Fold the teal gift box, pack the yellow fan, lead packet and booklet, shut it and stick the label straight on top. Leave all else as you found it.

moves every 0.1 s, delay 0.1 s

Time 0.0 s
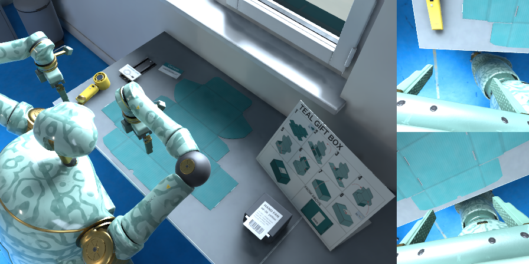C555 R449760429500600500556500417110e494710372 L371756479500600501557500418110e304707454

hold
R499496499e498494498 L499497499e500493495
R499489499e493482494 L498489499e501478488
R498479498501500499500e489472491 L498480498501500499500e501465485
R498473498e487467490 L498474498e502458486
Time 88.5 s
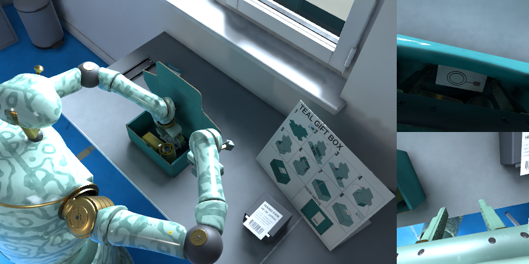C555 R503770395500600500570500429060e500711324 L472808464511599510570500429110e400741486

L494451495
L493448495
L488453497500500502500
L479464501498500503500
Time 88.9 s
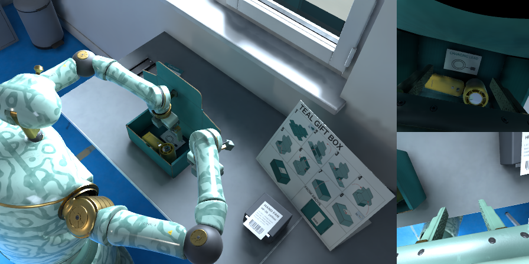C555 R503770395500600500570500429060e500711324 L469789462512599510570499429110e399729489

L460475504496500505500
L443485506494500506500
L438493505494500507500e460494529
L446498504495500506500
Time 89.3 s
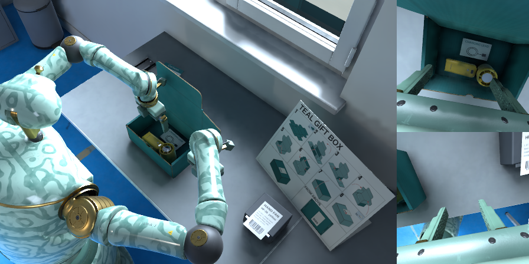C555 R503770395500600500570500429060e500711323 L454778463507600505570499429110e389720497

L461500503497500505500
L475500502498500504500
L488500501
hold
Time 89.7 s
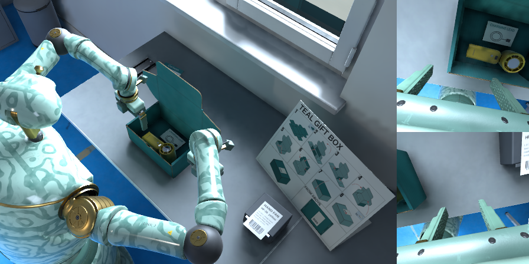C555 R503770395500600500570500429060e500711323 L437777464501600500570500429110e377719504

L499500500
hold
hold
B502499500
B507496500
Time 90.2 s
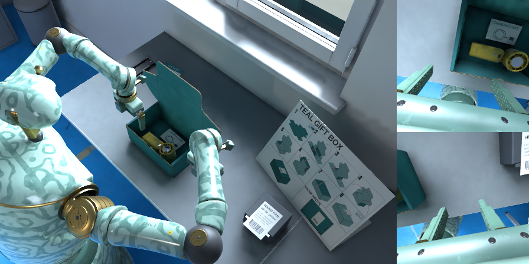C555 R503770395500600500570500429060e500711323 L436777464500600500570500429110e376719504

B512493500
B515490500
B518488500
B519487500
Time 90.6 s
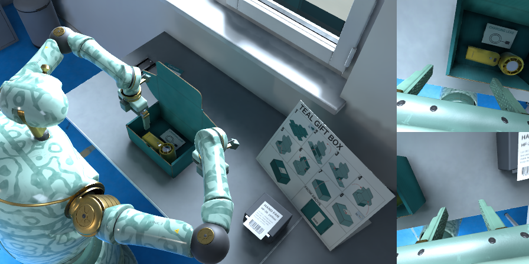C555 R508770397500600500570500429060e505711325 L441778466500600500570500429110e381719505

B519488500
B518489500
B515491500
B510493500
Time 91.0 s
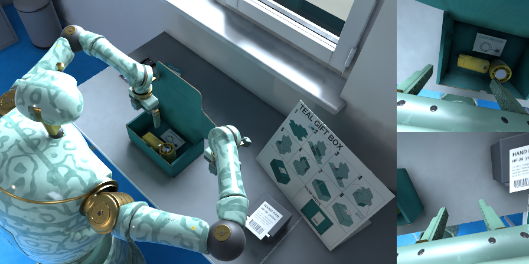C555 R517770399500600500570500429060e514711327 L450777468500600500570500429110e390719507

B505496500
hold
hold
hold
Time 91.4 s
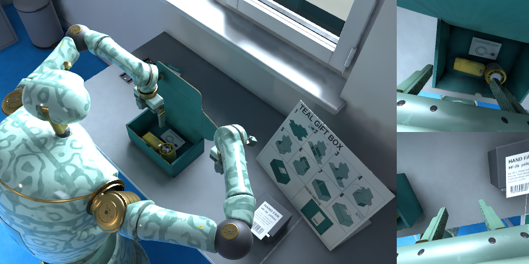C555 R520770399500600500570500429060e517711327 L454777468500600500570500429110e394719507

hold
L489493510501499499500
L477487522502499498500
L465488536503498497500
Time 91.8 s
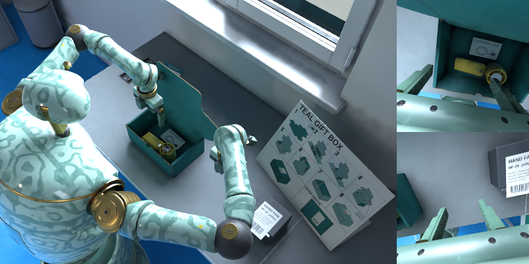C555 R520770399500600500570500429060e517711327 L452777469500600500571500429110e392718508

L459493546504497497500
L458498554505497497500
L461500557505497497500
L467503561505496496500
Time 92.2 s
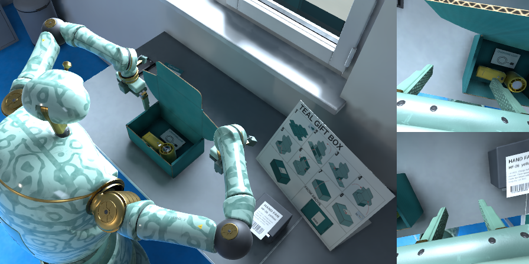C555 R520770399500600500570500429060e517711327 L437773487505600506573500432110e368718515

L475504564506496496500
L489508567507496495500
L503511568507496495500
L518516564506496495500
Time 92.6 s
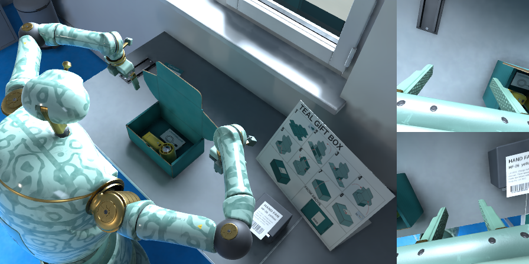C555 R520770399500600500570500429060e517711327 L426775514511598514577500436110e349724515

L530520559506496495500
L540524552506496496500
L546527546506496496500
L549531539505497496500
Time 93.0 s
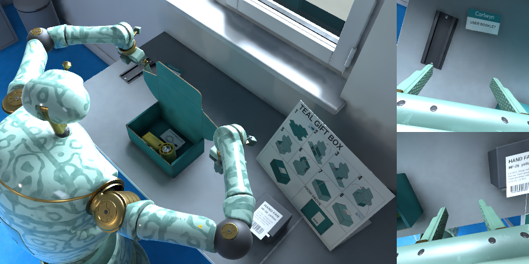C555 R520770399500600500570500429060e517711327 L437783539516596521580500440110e357730516

L550534535504498496500
L545535528503499497500
L537532522503499498500
L525525514
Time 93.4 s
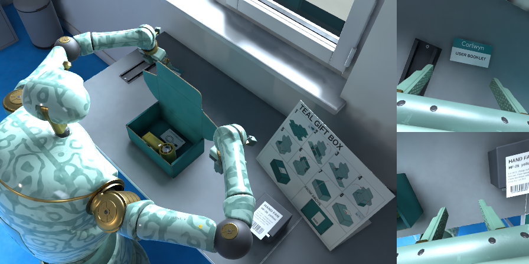C555 R520770399500600500570500429060e517711327 L456797554518595526582500443110e379739513

L514517508
L506509504
L503503501
hold
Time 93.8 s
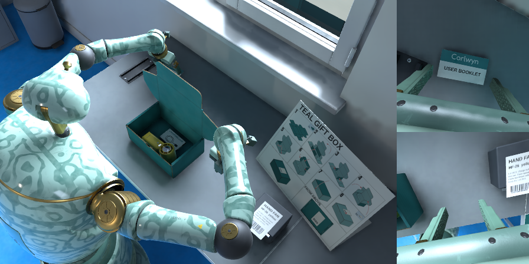C555 R520770399500600500570500429060e517711327 L463804559519594528583500444110e390744509

hold
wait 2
L500499499
hold
L500499499
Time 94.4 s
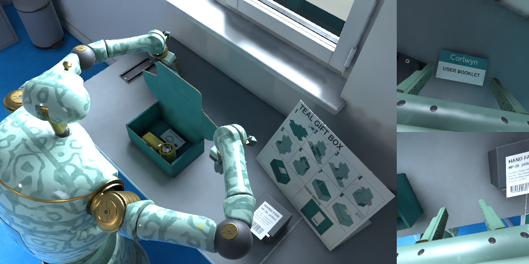C555 R520770399500600500570500429060e517711327 L463804558519594528583500444110e390744509

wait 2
L502503502
L503508505
L502511505
L501510503
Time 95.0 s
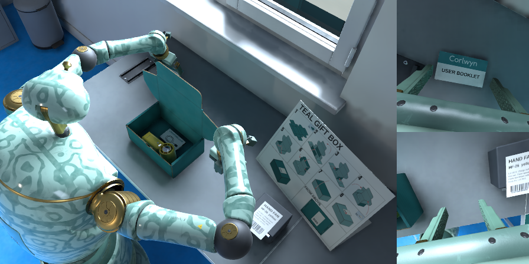C555 R520770399500600500570500429060e517711327 L464806559519594528582500443110e392744508

L501509502500500499500
L502509502
L501506502
L500503501
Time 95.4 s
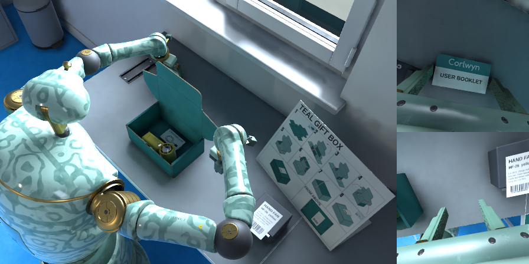C555 R520770399500600500570500429060e517711327 L465810561520594528582500443110e395747506

L500502501
hold
hold
L500502501500500500485
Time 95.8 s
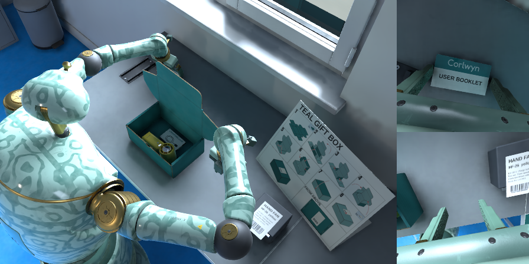C555 R520770399500600500570500429060e517711327 L465811561519594528583500444110e396747505

hold
hold
hold
hold
hold
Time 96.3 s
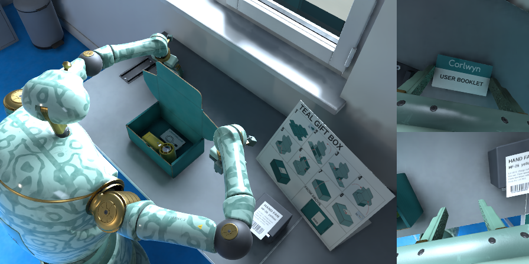C555 R520770399500600500570500429060e517711327 L465811561518594529583501444104e397747505

L500495500
L499486499
L492474496500501499500
L482466490
L467461480499502501500e448478522
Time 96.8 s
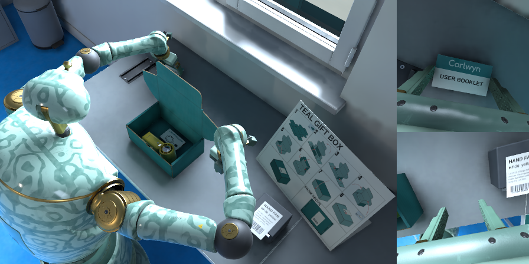C555 R520770399500600500570500429060e517711327 L464806561519594529582500443104e392745507

L456460471498502502500e440475520
L448462464498503502500e436477515
L447467460497503502500e441481508
L450471456497503503500
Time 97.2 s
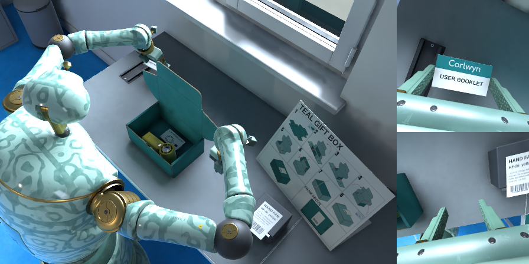C555 R520770399500600500570500429060e517712327 L448790549520594528581500441104e368736515

L454474450497503503500
L461478443497504503500
L471482437497504503500
L487488433497504504500
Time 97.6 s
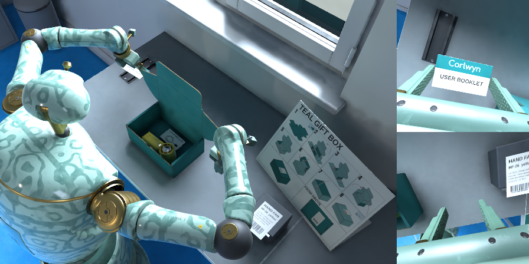C555 R520770399500600500570500429060e517712327 L430779529519595524578500437104e347729515

L503493431497504504500
L519498432497504503500
L530501436497504502500
L539504439497503502500
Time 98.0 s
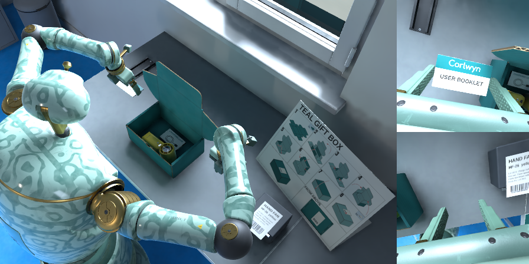C555 R520770399500600500570500429060e517712327 L430776501517597520574501433104e354725516

L545506443498503501500
L549508446498503501500
L550508449
L547509454498502500500
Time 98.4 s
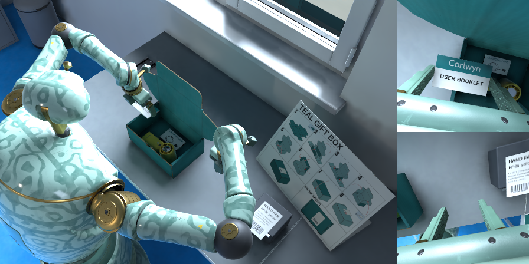C555 R520770399500600500570500429060e517711327 L449778478515598516572501430104e383721512

L542509462
L530508475
L520506486e519509488
L509503494
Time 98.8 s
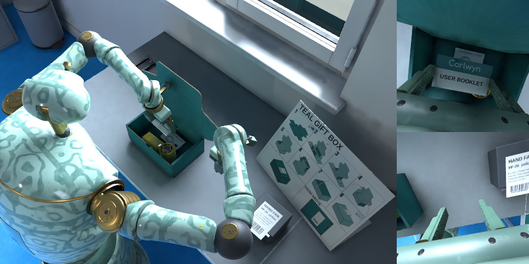C555 R520770399500600500570500429060e517712327 L466782462514598515570501429104e404722502

L503501498
hold
hold
L504511504
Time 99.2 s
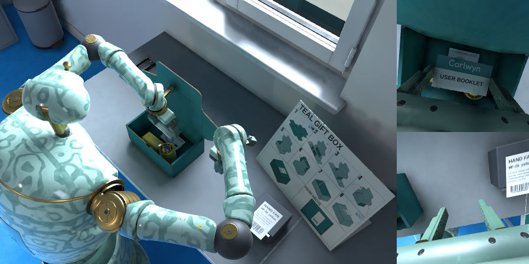C555 R520770399500600500570500429060e517712327 L468783461515598515570500429104e406724500

L509524509
L509538509
L506545506
L503541502
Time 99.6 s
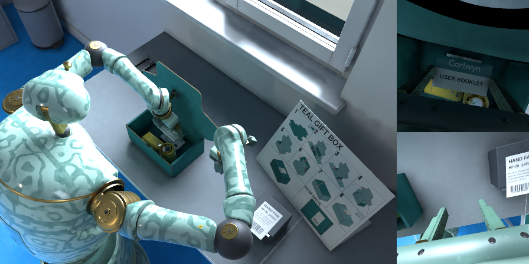C555 R520770399500600500570500429060e517712327 L471795464514598515570500429104e407731500

L501531501
L500522500
L500515499500500500510
L499508499
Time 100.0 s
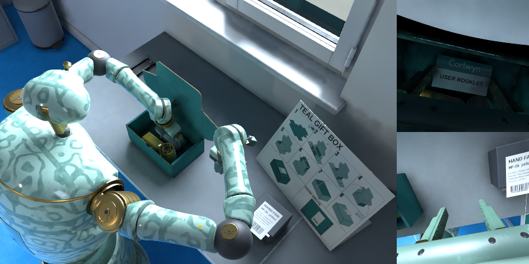C555 R520770399500600500570500429060e517712327 L472807465515598515570500429104e407741499

hold
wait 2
L500500500
hold
hold
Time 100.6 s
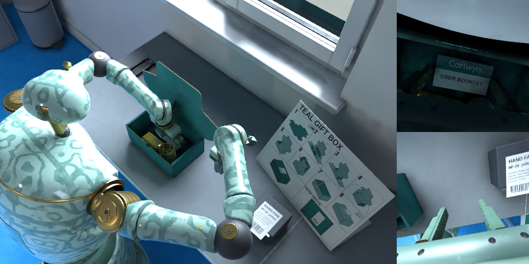C555 R520770399500600500570500429060e517712327 L472809465514598515570500429110e407742499

hold
L498491498
L497482497
L495469496
L493459494
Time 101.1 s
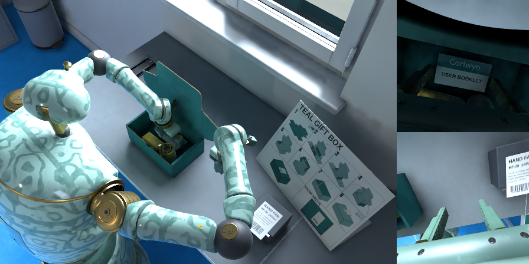C555 R520770399500600500570500429060e517712327 L472806464515598515570500429110e407740499

L492451493e498467503
L492449493e497466502
L490454497498500502500
L486464503496500505500
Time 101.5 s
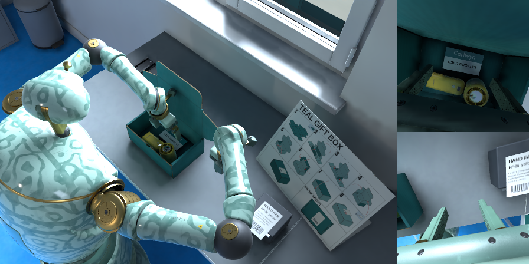C555 R520770399500600500570500429060e517711327 L469787462515598515570500429110e406727501

L475478510493500508500
L466491514490501511500
L469499513491501509500
L479502509495500506500
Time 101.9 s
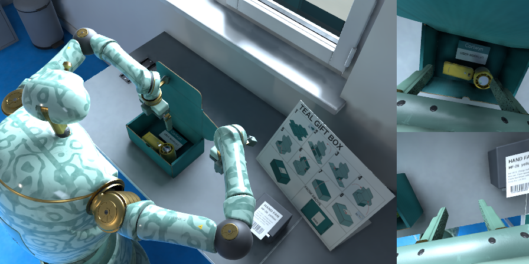C555 R520770399500600500570500429060e517712327 L459777465506600505570500429110e399720505

L489502503498500504500
L496500500499500502500
hold
hold
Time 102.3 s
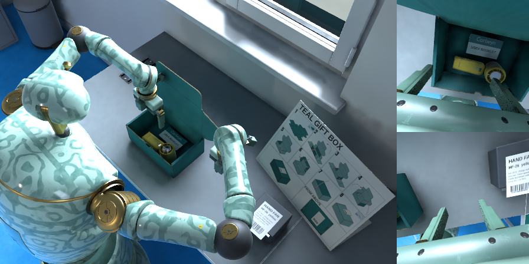C555 R520770399500600500570500429060e517712327 L454777467500600500570500428110e394720507

hold
B493496505
B481490512
B469483520
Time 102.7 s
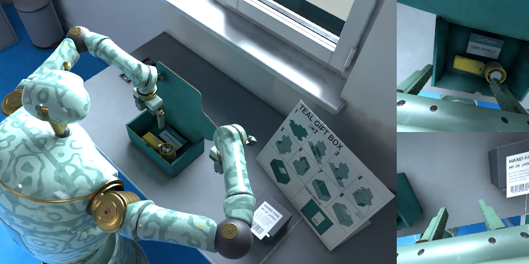C555 R519771399500600499571500430060e517711327 L452778466500600500570500429110e393720506

B461478525
B457476527
B460477525
B467482520
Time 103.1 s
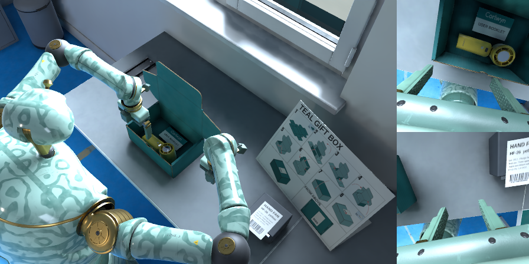C555 R512770390500600500576500435060e515711319 L440777452500600500575500434110e380720490

B478488513
hold
hold
hold
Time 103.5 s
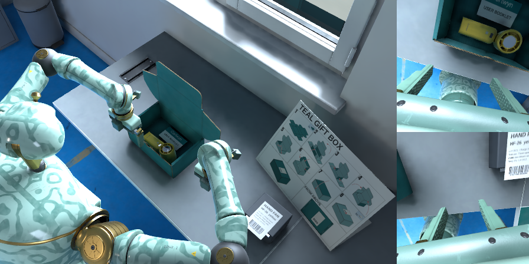C555 R509770386500600500578500437060e514711314 L436777446500600500577500437110e372720480

hold
hold
hold
hold
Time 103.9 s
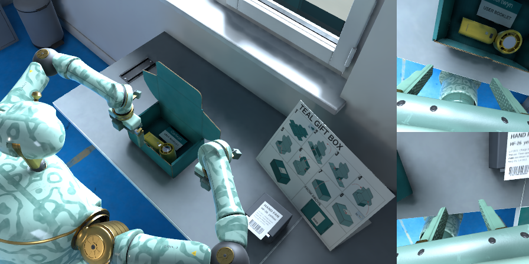C555 R509770386500600500578500437060e514711314 L436777446500600500577500437110e372720480

hold
R501488506500490500490 L499490513500509500460
R504477515500478500500 L498481530500520500460
R506474528500465500500 L497477549500529499460
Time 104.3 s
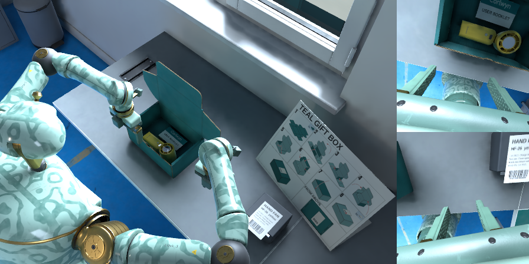C555 R510767388500600500584500445050e514711315 L436775450500600500571500430084e371720480

R508478536500457500500 L496480561500535499479
R510482542500453500500 L497482568500539500500
R511485545500452500500 L498482570500541500500
R511488548500452500500 L499481569500543499500
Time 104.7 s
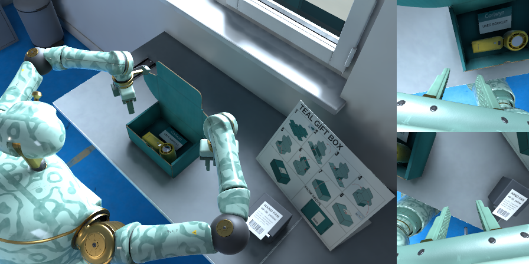C555 R513758403500600500600500504050e515707329 L434766475500600500528500404050e363722483

R511490550501453500500 L500481568501545499500e510512498
R510496551501459500500 L502482562501546499500
R508502549501468500500 L505484553501546499500
R505507537501482499500 L511489540501542499500
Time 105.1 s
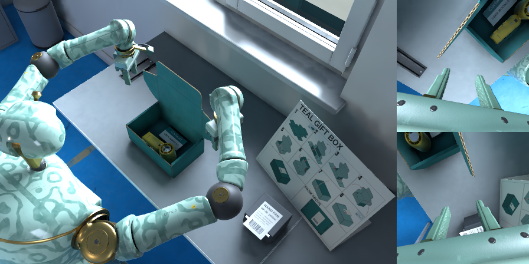C555 R518756424499600499578501562050e513709350 L434758502500600498464499407050e367726482

R503507522501493499500 L516494527502535500500e534495486
R502504509 L517500512502521500500
L516504503502509500500
R499500500 L510504500
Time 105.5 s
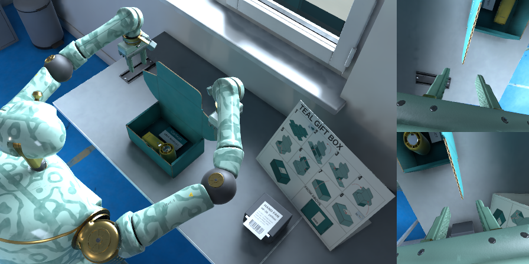C555 R519758432499600500571501570050e510713362 L439757512500600499429499429050e380725477

hold
hold
hold
hold
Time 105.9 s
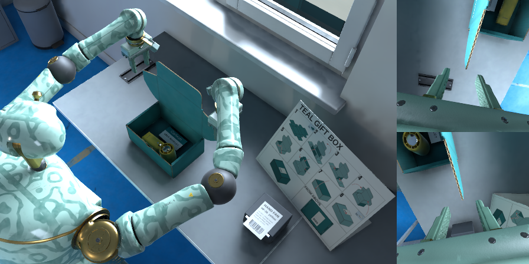C555 R519758432500600500571500570050e510713361 L441758512500600500429500430050e383725475

hold
R500499499
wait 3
R492506508499500500500 L507506491
R485512517499500501500 L513513483499500501500
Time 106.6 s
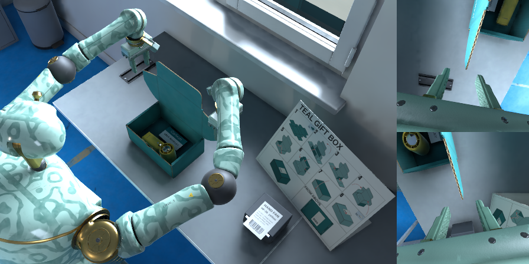C555 R519758433500600500571500570050e510713361 L441758512500600500429500430050e383725475

R483515520499500501500 L516515481
R485511516 L514512484
R490506508 L508506489
hold
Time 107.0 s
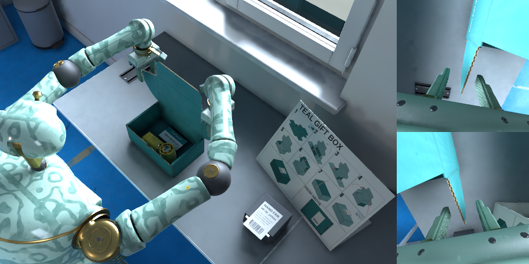C555 R512764440499600498571502570050e507715369 L448764505499600499429498430050e386728474

hold
R500499499500500500460 L500499500500500500460
R500499499500500500460 L500499500500500500460
R499499500500500500462 L500499500500500500460
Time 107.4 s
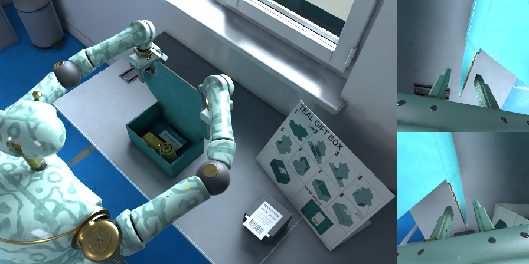C555 R512764440499600498571502570024e507716369 L448764505499600499429498430029e386729473

R499499500 L499499500500500500486
L499499499
hold
hold
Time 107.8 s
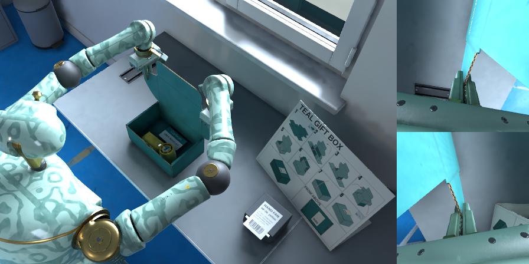C555 R512764440499600499571502570003e507716369 L448764505499600499429499430002e387729473

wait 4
L499499498
hold
hold
hold
R496499496500508500500 L497499496500492500500
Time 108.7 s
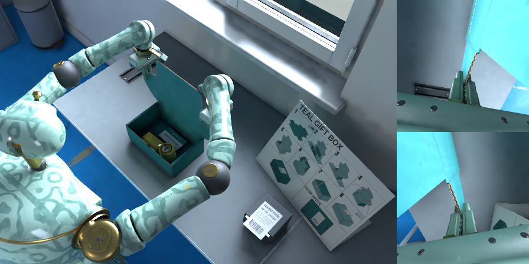C555 R512764440499600499571502570003e507716369 L448764504499600499429499430002e386729474

R492499493500518500500 L494499492500483500500
R488499491500526500500 L491499487500474501500
R485499491499531500500e500484492 L491498484500469501500
R483499493499534500500e498482494 L492499482499466501500
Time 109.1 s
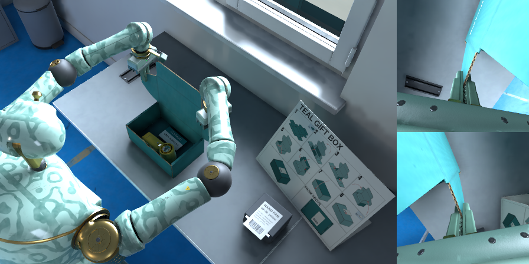C555 R509764438499600499585501553003e508714366 L446764502499600500446499416002e381729476

R481499495499535500500e497484496 L494499481499466501500
R481499497499534499500e496487500 L496498480499466501500
R481499499499534499500 L499498480500466502500
R481499501499534500500 L501498480500466502500
